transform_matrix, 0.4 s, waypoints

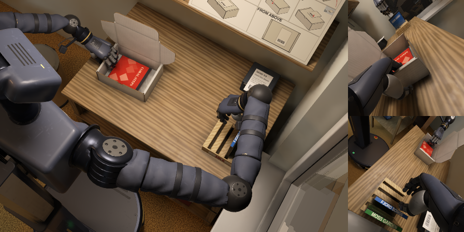R 467 -413 971, 1 -27 -96, -5 96 -27, 28, tips 15 26 124, 21 68 125, 4 68 125, -13 69 122, -28 71 109. L 493 158 807, 1 -21 -98, -8 97 -21, 24, tips 15 -28 124, 20 -66 125, 4 -66 126, -12 -66 121, -28 -69 109. Base. Camera -125 -498 2228, 37 19 -91, 52 -85 3
right matrix: -0.999 -0.048 0.011 0.467 -0.049 0.962 -0.270 -0.413 0.002 -0.270 -0.963 0.971; gripper: 0.028; thumb: 0.015 0.026 0.124; index: 0.021 0.068 0.125; middle: 0.004 0.068 0.125; ring: -0.013 0.069 0.122; little: -0.028 0.071 0.109
left matrix: -0.997 -0.078 0.015 0.493 -0.079 0.975 -0.210 0.158 0.002 -0.210 -0.978 0.807; gripper: 0.024; thumb: 0.015 -0.028 0.124; index: 0.020 -0.066 0.125; middle: 0.004 -0.066 0.126; ring: -0.012 -0.066 0.121; little: -0.028 -0.069 0.109
base: 0.000 0.000 0.000

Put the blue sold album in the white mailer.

right matrix: -0.999 -0.049 0.010 0.465 -0.050 0.960 -0.276 -0.454 0.004 -0.276 -0.961 0.966; thumb: 0.015 0.025 0.124; index: 0.021 0.069 0.125; middle: 0.003 0.069 0.125
left matrix: -0.997 -0.078 0.014 0.493 -0.079 0.975 -0.210 0.157 0.002 -0.210 -0.978 0.807; index: 0.021 -0.066 0.125
